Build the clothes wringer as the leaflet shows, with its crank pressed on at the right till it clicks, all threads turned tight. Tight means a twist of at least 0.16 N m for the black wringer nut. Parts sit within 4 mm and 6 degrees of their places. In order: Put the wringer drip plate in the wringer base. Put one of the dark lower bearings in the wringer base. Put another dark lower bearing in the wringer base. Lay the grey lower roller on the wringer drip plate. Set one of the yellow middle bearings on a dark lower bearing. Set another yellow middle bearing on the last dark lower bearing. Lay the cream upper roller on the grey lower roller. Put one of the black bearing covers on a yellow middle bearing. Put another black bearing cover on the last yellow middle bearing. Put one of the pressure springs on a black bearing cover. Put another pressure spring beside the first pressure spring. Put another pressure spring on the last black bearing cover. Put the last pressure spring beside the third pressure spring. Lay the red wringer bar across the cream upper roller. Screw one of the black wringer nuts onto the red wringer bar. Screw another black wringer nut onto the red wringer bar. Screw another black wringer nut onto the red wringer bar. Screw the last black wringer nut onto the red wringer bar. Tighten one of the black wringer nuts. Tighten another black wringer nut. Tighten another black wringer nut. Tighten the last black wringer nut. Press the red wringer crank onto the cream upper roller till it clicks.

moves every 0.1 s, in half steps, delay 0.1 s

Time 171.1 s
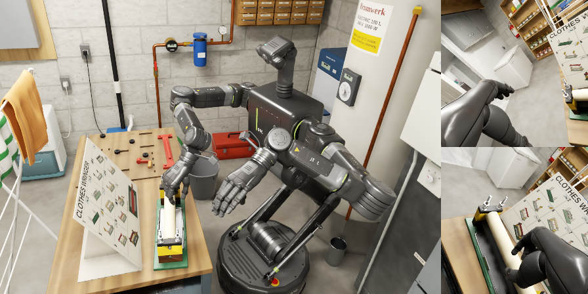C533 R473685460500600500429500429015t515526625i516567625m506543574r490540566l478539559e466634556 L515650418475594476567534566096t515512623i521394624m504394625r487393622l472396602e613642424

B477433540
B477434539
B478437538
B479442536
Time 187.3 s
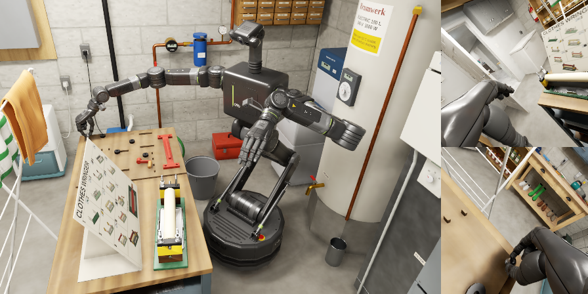C533 R335710607500600500414500450003t515533624i516558625m506544572r490540564l479539558e422651661 L531650473483594470547534581096t515512623i521394624m504394625r487393622l472396602e625642504

Rt500509498m500500497r500500497l501500498
R503486501t500508498i501491497m500500497r500500497l500500498
R504464500
R516446488m500500497r500501497l500500498
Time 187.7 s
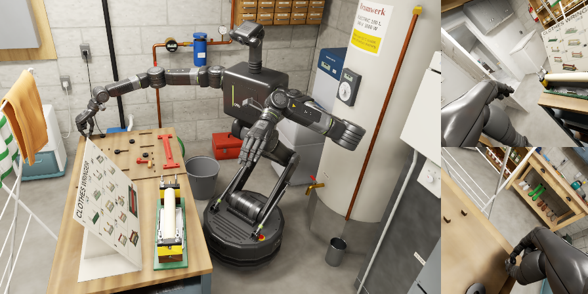C533 R335710607500600500414500450003t515534624i516558626m506544569r490540561l479539555e422650661 L531650473483594470547534581096t515512623i521394624m504394625r487393622l472396602e625642504

R539442467499496498500e504468521
R560452445499494498500m500500497r500501498l500501498
R575466431500494500500
R584476426500494500500m500500497r500501498l500501498
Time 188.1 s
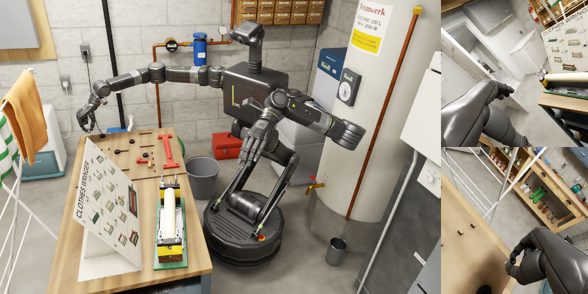C533 R342700601500600500415500448003t515533624i516558625m507544566r490541558l479540553e422645665 L531650473483594470547535581096t515512623i521394624m504394625r487393622l472396602e625642504

R585478425500492500500
R584476423500492500500
R584476423500492500500m500501499r499502499l500501499e497486483
R585476425499492498500e495482477
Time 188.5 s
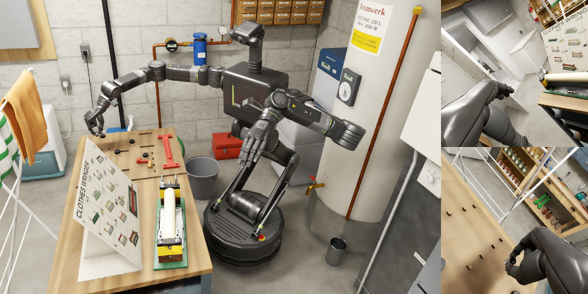C533 R359695585499600500417499444003t515533624i516558625m507544563r490541556l478541551e422643666 L531650473483594470547534581096t515512623i521394624m504394625r487393622l472396602e625642504

R584478426501492497500
R584476423500492500500
R584476423500492500500
R585476425500494500500
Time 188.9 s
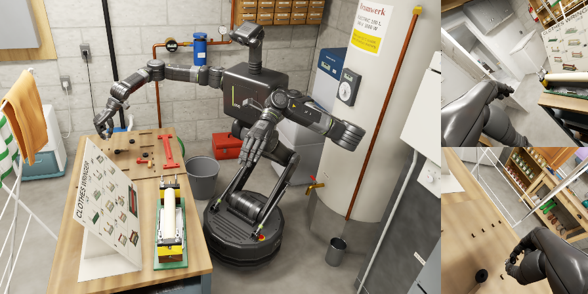C533 R376691570500600500421500439003t515533624i516558625m507545563r490543556l478542551e421641660 L531650473483594470547534581096t515512623i521394624m504394625r487393622l472396602e625643504

R582478427500494500500e499482449
R584478426499492498500
R584478426499492498500
R584480426500492500500
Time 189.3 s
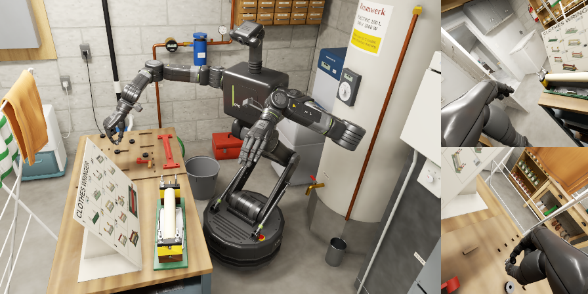C533 R393687554500600500424500435003t515533624i516558625m507545563r490543556l478542551e421638649 L531650473483594470547535581096t515512623i521394624m504394625r487393622l472396602e625642504

R581478425500492500500
R582476427500492500500e512484424
R582478427500494500500e518476426
R584478426500494500500
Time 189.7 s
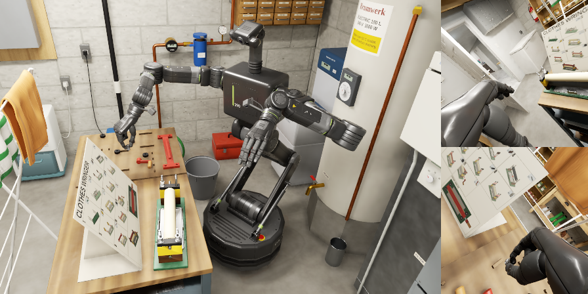C533 R412682536500600500428500431003t515533624i516558625m507545563r490543556l478542551e424634631 L531650473483594470547534581096t515512623i521394624m504394625r487393622l472396602e625642504

R584476426500492500500
R582478427500492500500
R582478427498492501500
R582478427498494501500e543484420
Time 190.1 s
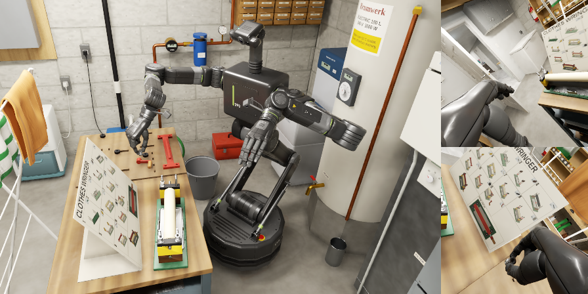C533 R427679522500600500431500428003t515533624i516558625m507545563r490543556l478542551e428632618 L532650473483594470547534581096t515512623i521394624m504394625r487393622l472396602e625642504

R584476426499494498500e550482420
R582476427499492498500e555484422
R584476426498492501500
R579478430498494501500
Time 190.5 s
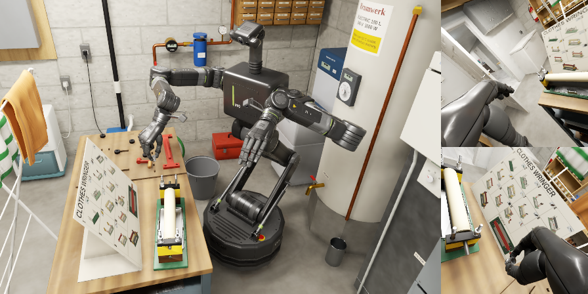C533 R445674506500600500435501424003t515533624i516558625m507545563r490543556l478542551e438629602 L532650472483594470547535581096t515512623i521394624m504394625r487393622l472396602e625642504

R572480437500494500500
R561482446500494500500
R550486455498494501500
R534490472
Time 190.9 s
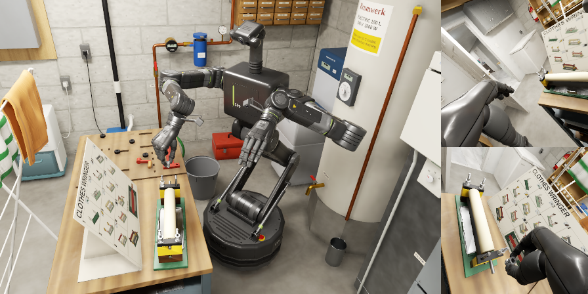C533 R460671492500600501438501421003t515533624i516558625m507545563r490543556l478542551e452628588 L532650472483594470547534581096t515512623i521394624m504394625r487393622l472396602e625642504

R516494488
hold
hold
hold
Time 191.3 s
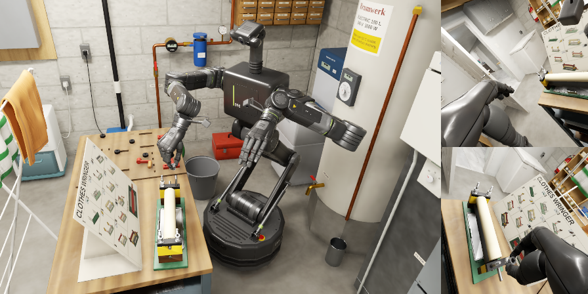C533 R464670488500600500439500420003t515533624i516558625m507545563r490543556l478542551e456628584 L532650473483594470547534581096t515512623i521394624m504394625r487393622l472396602e625642504

hold
hold
R499498505
hold
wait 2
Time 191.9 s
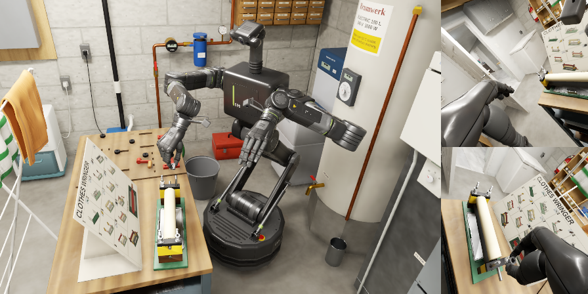C533 R464670488500600500439500420003t515533624i516558625m507545563r490543556l478542551e456628585 L532650473483594470547534581096t515512623i521394624m504394625r487393622l472396602e625642504

R508506498
R515514491
R515518493
R508514498
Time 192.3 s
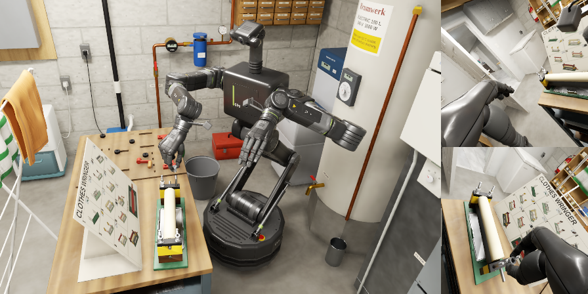C533 R466672487500600500439500420003t515533624i516558625m507545563r490543556l478542551e457629583 L532650473483594470547534581096t515512623i521394624m504394625r487393622l472396602e625642504

R501512502
R499512503e502502499
R500512504
R502508503
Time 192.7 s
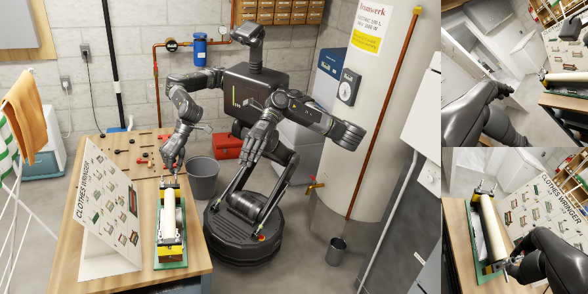C533 R466675487500600500439500420003t515533624i516558625m507545563r490543556l478542551e458631583 L532650473483594470547534581096t515512623i521394624m504394625r487393622l472396602e625642504

hold
R499500503
hold
hold
R499512503
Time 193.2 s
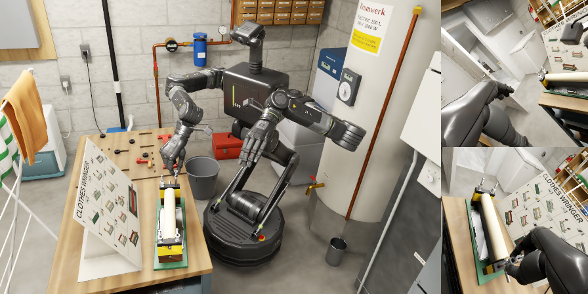C533 R467676487500600500439500420003t515533624i516558625m507545563r490543556l478542551e458631583 L532650473483594470547534581096t515512623i521394624m504394625r487393622l472396602e625642504

R499526503
R500540504
R499542503
R499534503
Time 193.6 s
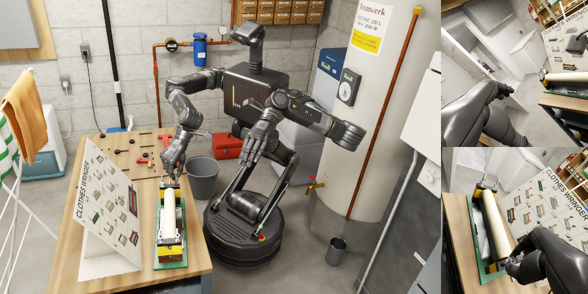C533 R467683487500600500439500420003t515533624i516558625m507545563r490543556l478542551e457634583 L532650473483594470547534581096t515512623i521394624m504394625r487393622l472396602e625642504

R499522503t499506498i501493498
R500512504t500502499i500498499
Rt500499500i500501500
R499498503i500501500
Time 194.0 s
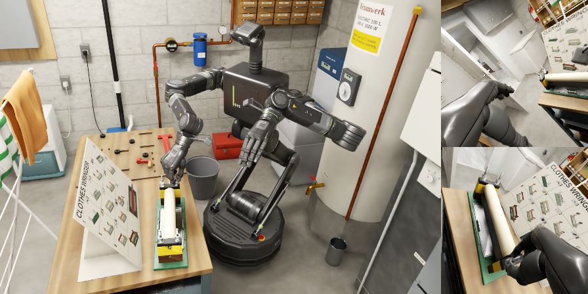C533 R467688487500600500439500420005t515533624i516559625m507545563r490543556l478542551e457637583 L532650473483594470547534581096t515512623i521394624m504394625r487393622l472396602e625642504

Rt501498500i500502500
Rt500498500i499502500
Rt500495500i499506500m500500502r500499501l500499501
Rt500497500m500501504r500499502
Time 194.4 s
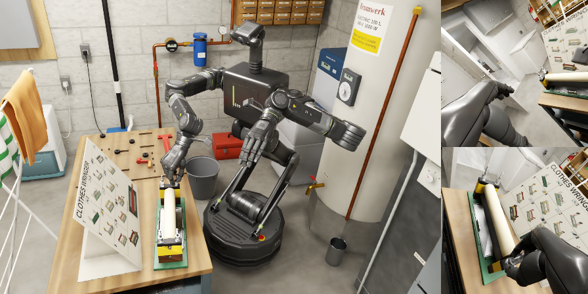C533 R466688487500600500439500420008t515530624i515561626m507545563r490543556l478542551e457637583 L532650473483594470547534581096t515512623i521394624m504394625r487393622l472396602e625642504

Rt500498500m500499505r500498506l501498505
Rm500498507r500499504l501499504
R499490503m500499505r501497505l500500504
R499478503r500498504l501499504
